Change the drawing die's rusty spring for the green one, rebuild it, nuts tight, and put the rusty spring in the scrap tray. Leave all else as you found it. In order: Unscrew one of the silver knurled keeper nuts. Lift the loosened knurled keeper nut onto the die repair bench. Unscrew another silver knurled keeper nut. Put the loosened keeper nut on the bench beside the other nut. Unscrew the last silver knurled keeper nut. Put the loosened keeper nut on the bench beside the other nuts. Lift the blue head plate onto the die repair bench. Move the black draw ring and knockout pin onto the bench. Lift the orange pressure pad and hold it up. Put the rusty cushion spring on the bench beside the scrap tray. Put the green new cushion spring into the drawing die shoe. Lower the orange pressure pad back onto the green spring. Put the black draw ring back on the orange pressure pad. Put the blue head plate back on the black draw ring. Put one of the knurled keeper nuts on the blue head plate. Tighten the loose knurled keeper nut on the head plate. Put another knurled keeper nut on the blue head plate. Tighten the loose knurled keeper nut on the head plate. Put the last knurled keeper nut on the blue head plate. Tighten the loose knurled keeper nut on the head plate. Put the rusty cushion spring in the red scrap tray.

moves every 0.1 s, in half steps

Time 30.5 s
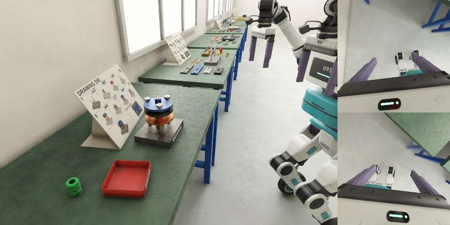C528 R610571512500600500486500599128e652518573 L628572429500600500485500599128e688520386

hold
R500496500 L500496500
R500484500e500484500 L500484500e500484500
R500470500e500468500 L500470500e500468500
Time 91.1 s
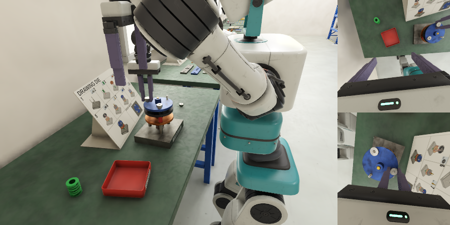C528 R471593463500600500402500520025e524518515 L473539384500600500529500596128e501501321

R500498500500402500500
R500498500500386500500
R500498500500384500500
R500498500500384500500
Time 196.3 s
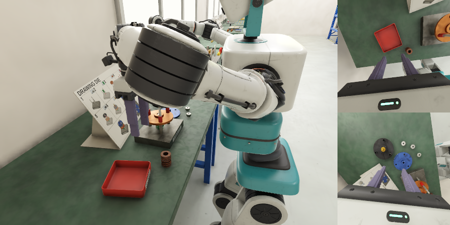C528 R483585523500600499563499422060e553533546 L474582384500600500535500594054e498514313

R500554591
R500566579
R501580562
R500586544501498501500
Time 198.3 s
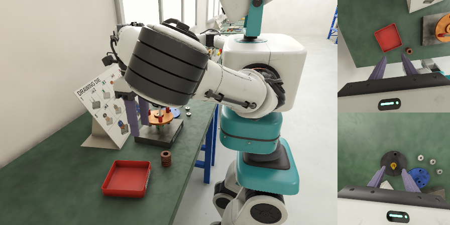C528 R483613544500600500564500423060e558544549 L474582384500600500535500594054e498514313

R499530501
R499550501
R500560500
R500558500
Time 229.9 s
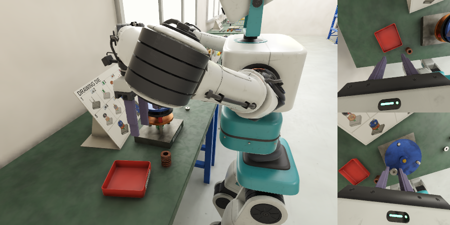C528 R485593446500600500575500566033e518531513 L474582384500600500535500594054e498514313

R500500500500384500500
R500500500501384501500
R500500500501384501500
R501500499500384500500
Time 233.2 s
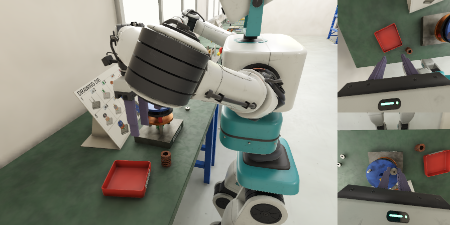C528 R485593445500600500441500419025e521517511 L474582384500600500535500594054e498514313

R500500500500616500500e510468488
R500500500500616500500
R500500500500608500510
R500500500500568500509
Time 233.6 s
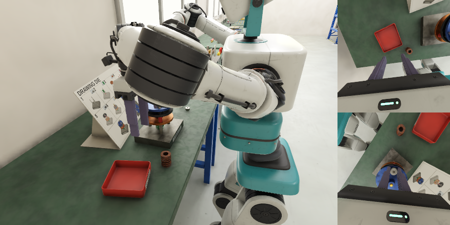C528 R485593445500600500401500487025e524510508 L474582384500600500535500594054e498514313

R500500500500524500500
hold
hold
hold
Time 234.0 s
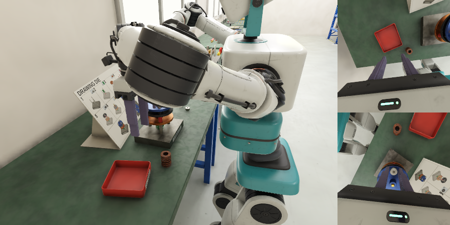C528 R485593445500600500400500491034e524510508 L474582384500600500535500594054e498514313

R500500500500492500500
R500500500500452500500
R499500501500408500500
R499500501500388500500
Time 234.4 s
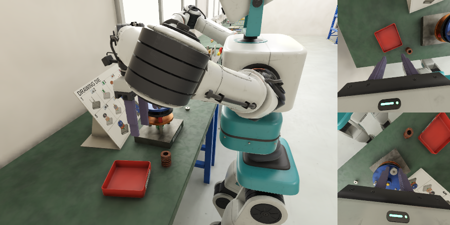C528 R485593446500600500415500447034e523512509 L474582384500600500535500594054e498514313

R500500500500384500500
R500500500500384500500
R500500500500384500500
R500500500500384500500e494518505
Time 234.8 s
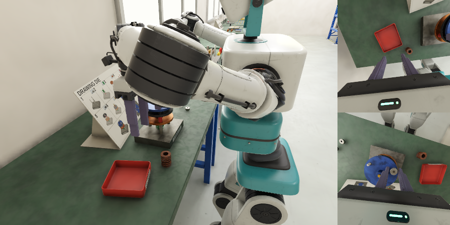C528 R485593445500600500487500401034e521519511 L474582384500600500535500594054e498514313

R500500500499384501500
R500500500499384501500
R500502500500384500500
R500502500501384501500
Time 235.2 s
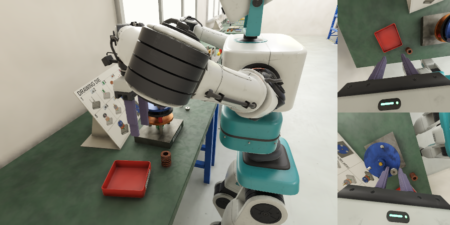C528 R485593446500600500568500427034e519524512 L474582384500600500535500594054e498514313

R500500500500384500500
R500500500500384500500e496516501
R499500499500386500500
R500500500500386500500
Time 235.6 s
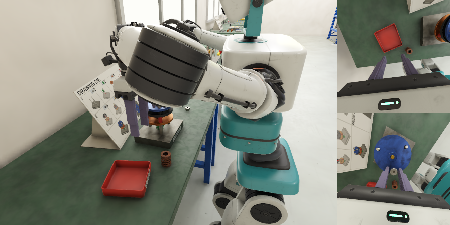C528 R485593445500600500600500505034e518528513 L474582384500600500535500594054e498514313

R500500500500384500500
R500500500500384500500
R500500500500384500500
R500500500501384501500e499510501
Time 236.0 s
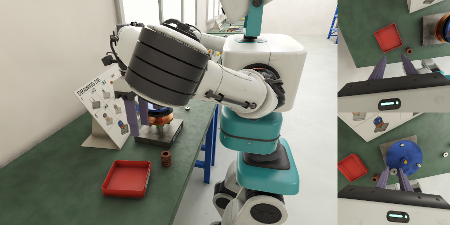C528 R485593446500600500559500580034e517532513 L474582384500600500535500594054e498514313

R500500500501384501500
R500500500500384500500
R500500500501384499500
R500500500500384500500
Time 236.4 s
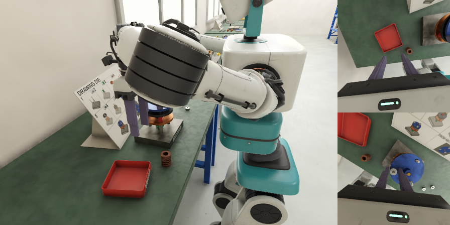C528 R485593446500600500476500597034e517535513 L474582384500600500535500594054e498514313

R501500499500392500467
R501500501501432501500e500500500
R500502500501474501500
R500500500500496500500
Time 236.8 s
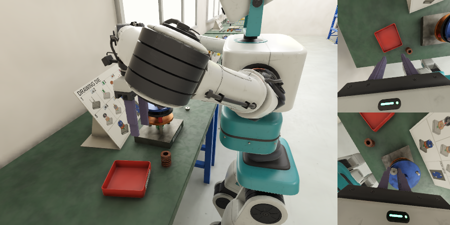C528 R485593445500600500438500579025e516536513 L474582384500600500535500594054e498514313

hold
hold
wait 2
R500500500500548500500
R500500500500598500500
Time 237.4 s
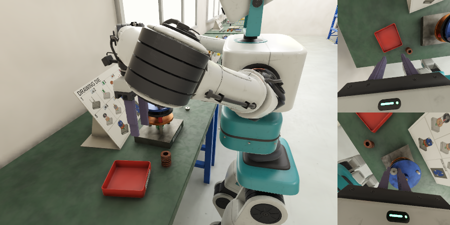C528 R485593445500600500450500587025e517536513 L474582384500600500535500594054e498514313

R500500500500616500500
R500500500500616500500
R500500500500616500500e504482502
R499500501500616500500
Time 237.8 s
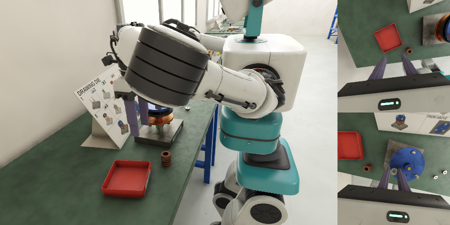C528 R485593445500600500535500594025e517533513 L474582384500600500535500594054e498514313

R499500501500616500500
R499500501500616500500
R499500501500616500500
R500500500500616500500e506480500
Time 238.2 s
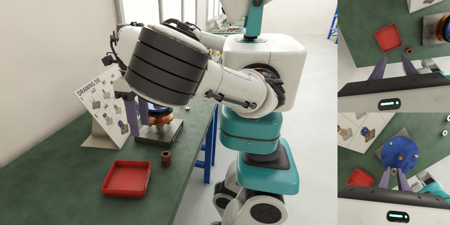C528 R485593445500600500594500533025e518530513 L474582384500600500535500594054e498514313

R500500500500616500500
R500500500500616500500
R500500500500616500500
R500500500500616500500
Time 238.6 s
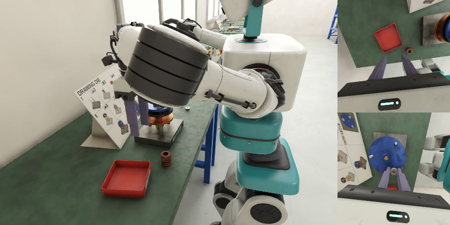C528 R485593445500600500585500448025e519526512 L474582384500600500535500594054e498514313

R500500500500616500500e507474496
R500500500500616500500
R500500500500616500500
R500500500500616500500
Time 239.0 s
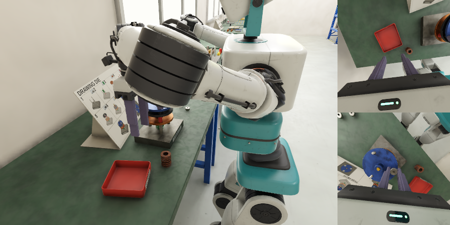C528 R485593445500600500514500401025e520521512 L474582384500600500535500594054e498514313

R500500500500616500500
R500500500500616500500
R500500500500616500500e509472492
R500502500500616500500
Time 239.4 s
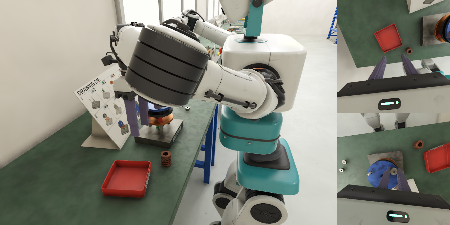C528 R485593445500600500433500426025e522516510 L474582384500600500535500594054e498514313

R500502500500616500500
R500502500500608500510
R500500500500568500509
R500500500500524500500
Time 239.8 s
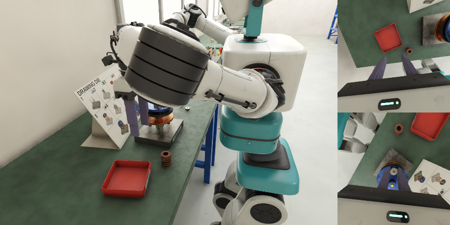C528 R485593445500600500401500490025e523511508 L474582384500600500535500594054e498514313

hold
hold
hold
R500500500500492500500
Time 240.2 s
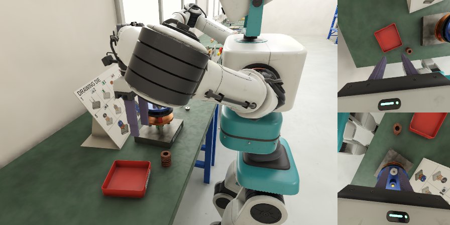C528 R485593445500600500400500490034e523511508 L474582384500600500535500594054e498514313

R500500500500452500500
R500500500500408500500
R499502501500388500500e493522510
R500500500500384500500
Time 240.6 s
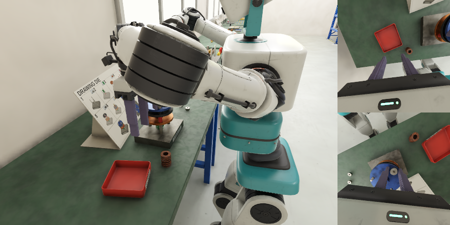C528 R485593446500600500429500430034e522515510 L474582384500600500535500594054e498514313

R500500500500384500500
R500500500500384500500
R500500500500384500500
R500500500500384500500
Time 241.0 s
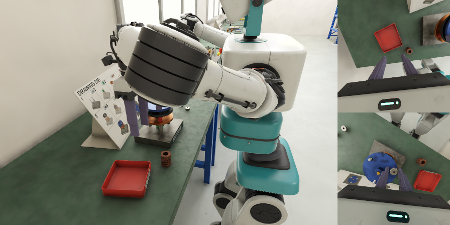C528 R485593446500600500498500400034e520520511 L474582384500600500535500594054e498514313

R500500500500384500500
R500500500499384501500
R500500500500384500500e497514503
R500502500500384500500
